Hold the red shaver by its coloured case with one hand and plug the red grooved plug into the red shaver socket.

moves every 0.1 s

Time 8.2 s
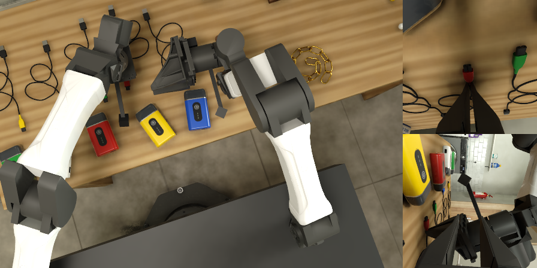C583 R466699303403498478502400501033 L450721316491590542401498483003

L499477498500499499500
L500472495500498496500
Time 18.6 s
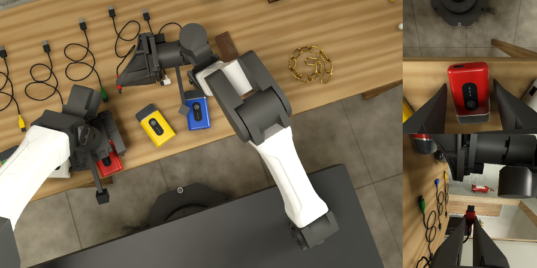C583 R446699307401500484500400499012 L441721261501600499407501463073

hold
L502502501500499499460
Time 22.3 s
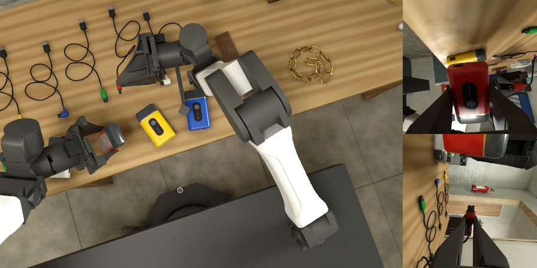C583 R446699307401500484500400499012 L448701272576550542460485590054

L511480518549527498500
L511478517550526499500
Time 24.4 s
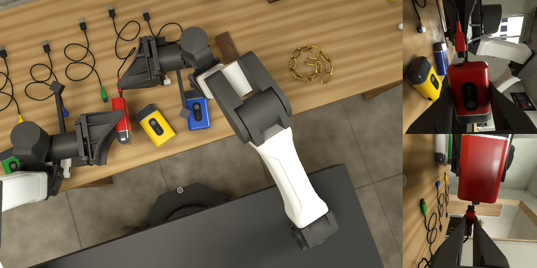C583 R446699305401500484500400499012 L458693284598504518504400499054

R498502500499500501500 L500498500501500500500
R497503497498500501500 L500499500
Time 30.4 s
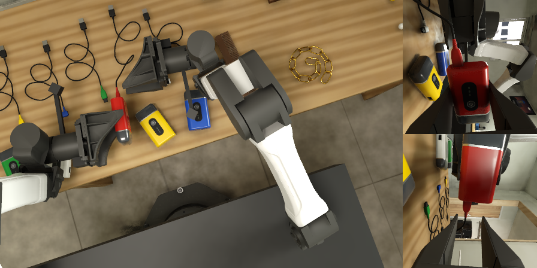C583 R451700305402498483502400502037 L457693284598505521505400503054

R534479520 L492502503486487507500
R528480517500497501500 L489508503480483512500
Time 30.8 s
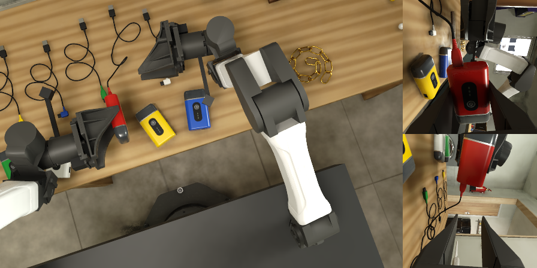C583 R459695311402497482503400501037 L455691285593517533511402517054

R507493501498497500503 L483530497469479525500
L480534493468481529500
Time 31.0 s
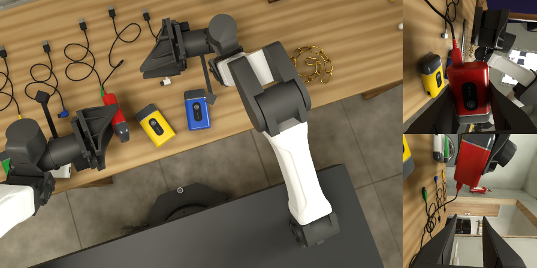C583 R460694312402497482503400502040 L454692286589526537516405527054

L479534490468483532500
L477534485468485535500
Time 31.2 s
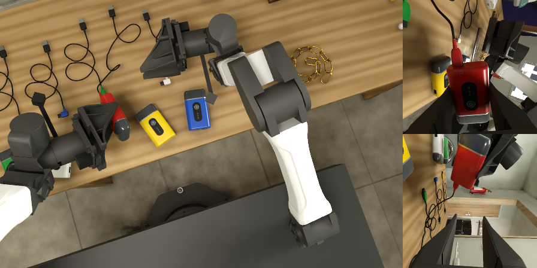C583 R460694312402497481503400503040 L453694286580544540526414543054

R501498499500499500500 L476535480468488538500
L475536476468490540500
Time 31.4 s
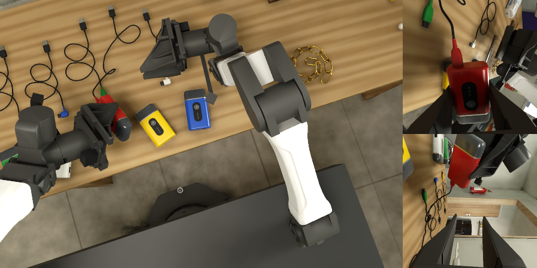C583 R460694312402497481503400503040 L451697286570561538536425555054

L474535473469493542500
L472533472470496544500
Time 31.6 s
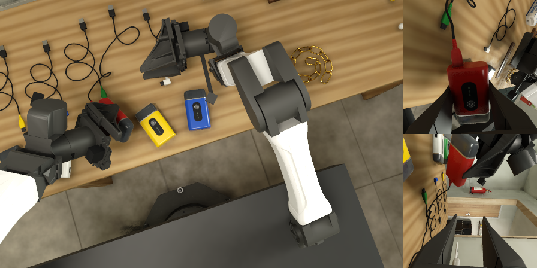C583 R460694312402497481503400503040 L450700285558576531546439564054

L469530470472499545500
L468526471474502544500
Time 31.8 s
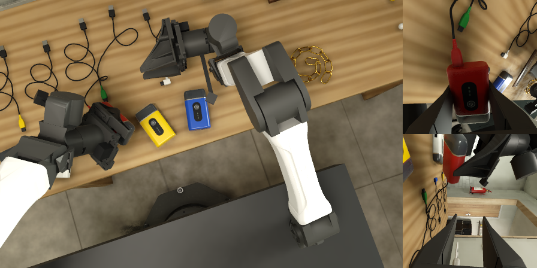C583 R460694312402497481503400503040 L448704283542588522555456571054

L468523472476504543500
L470525475479505538500
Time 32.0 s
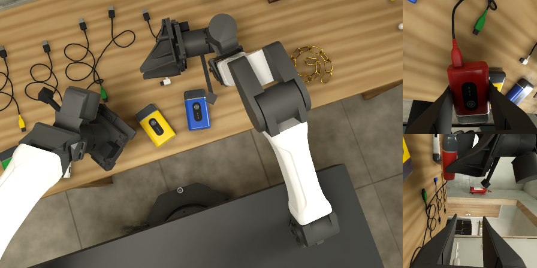C583 R460694312402497481503400503040 L446707281526596512562474574054

L472527478483505532500
L477530483488504524500
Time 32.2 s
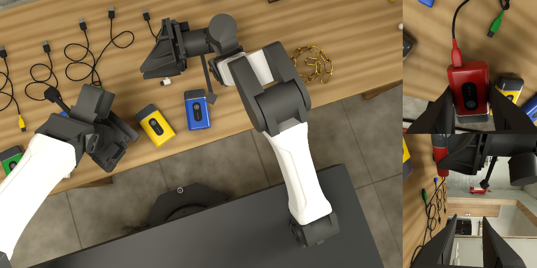C583 R460694312402497481503400503040 L443711278512599503567489574054

L483531490
L490527497
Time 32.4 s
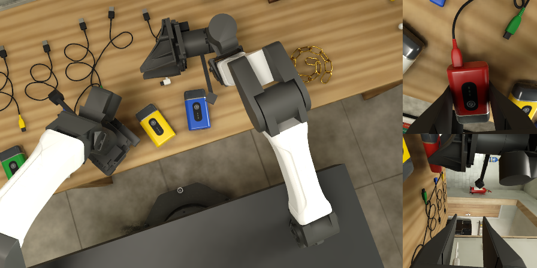C583 R460694312402497481503400503040 L440716275504600498568498573054

L495521502
L498515504
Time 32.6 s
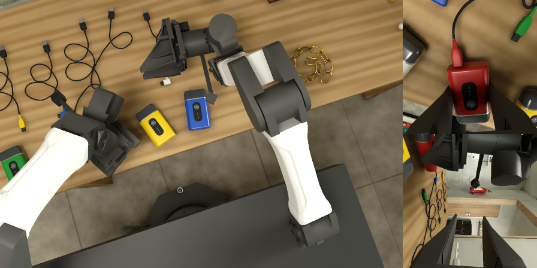C583 R460694312402497481503400503040 L440719275503600497568500573054

L499510504
hold
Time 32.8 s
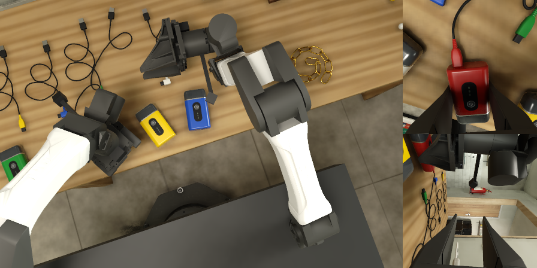C583 R460694312402497481503400503040 L440721275502600497568500573054

L500503504
hold
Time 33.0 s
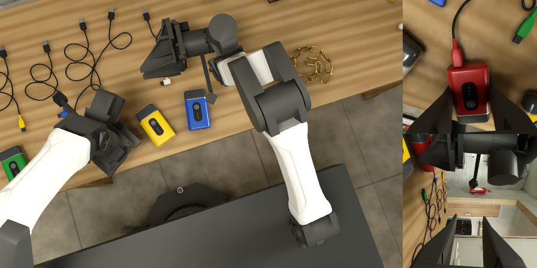C583 R460694312402497481503400503040 L439721275502600498568500573054

hold
L501502503502501500521
hold
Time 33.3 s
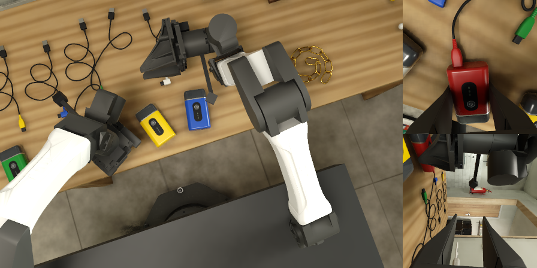C583 R460694312402497481503400503040 L439721276502600498568500573063

hold
L500501502
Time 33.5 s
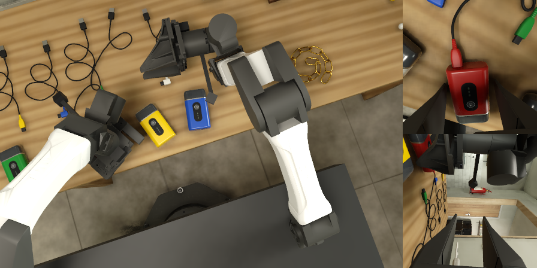C583 R460694312402497481503400503040 L440721276502600499568500573075

L500500502
L499494501500501501500
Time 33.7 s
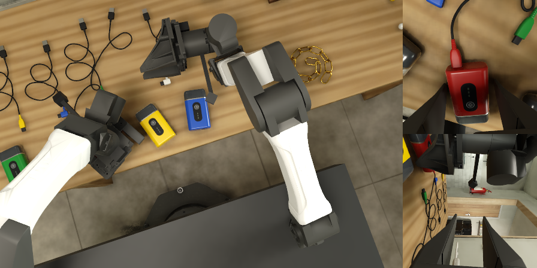C583 R460694312402497481503400503040 L440721276502600499568500573075

L498488500
L498480500
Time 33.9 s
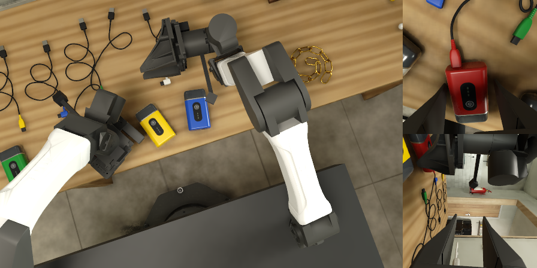C583 R460694312402497481503400503040 L440720276502600499568499573075

L497472498
L494464496
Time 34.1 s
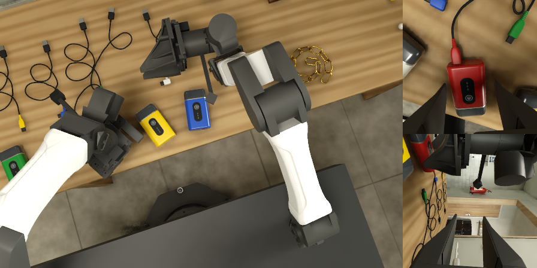C583 R460694312402497481503400503040 L439716277502600500568498573075

L490457492
L485451486
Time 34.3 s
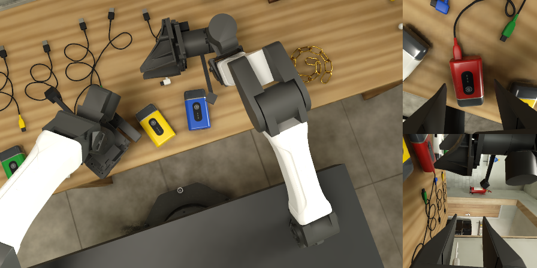C583 R460694312402497481503400503040 L439710277503600501568497573075

L480449480497501502500
L478451476
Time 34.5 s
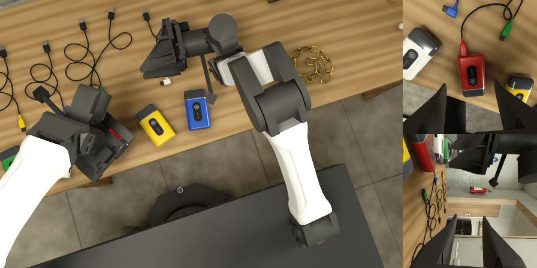C583 R460694312402497481503400503040 L436702275503600502568497574075

L478456475
L482465477
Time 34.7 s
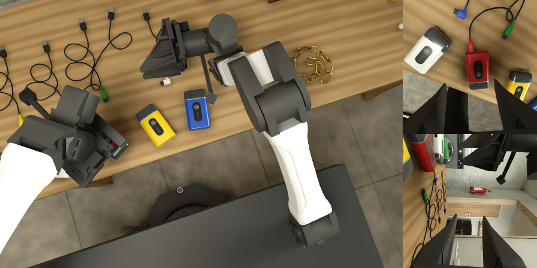C583 R460694312402497481503400503040 L434695272503600501567497574075

L487474480
L491484486
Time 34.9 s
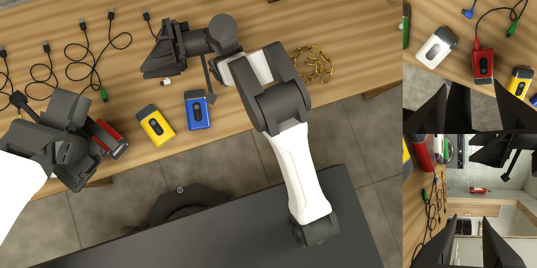C583 R460694312402497481503400503040 L432691269502600500568499574075

L495491491
hold
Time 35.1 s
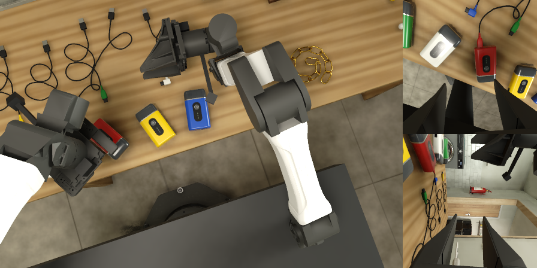C583 R460694312402497481503400503040 L431690268502600499568500573075

hold
hold
